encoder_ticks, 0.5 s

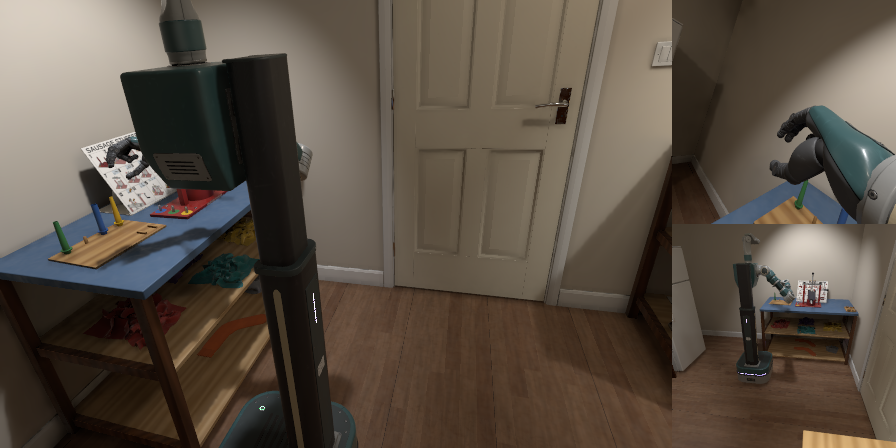R joints -11 44 10 120 115 -42 -44, 450 -154 1048, 33 74 -59, 57 35 75, 37, tips 15 21 124, 24 72 126, 6 73 126, -10 40 66, -22 39 60. Torso joints 744. Base. Camera -455 698 1349, 29 -86 -43, -96 -29 -7
1926,2546,2159,3412,3354,1567,1544,37,15,21,124,24,72,126,6,73,126,-10,40,66,-22,39,60,744,0,0,2048

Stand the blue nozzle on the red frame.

2175,2686,1892,3288,3015,1662,1933,37,15,21,124,24,73,125,6,73,126,-10,41,66,-21,39,59,743,0,0,2048
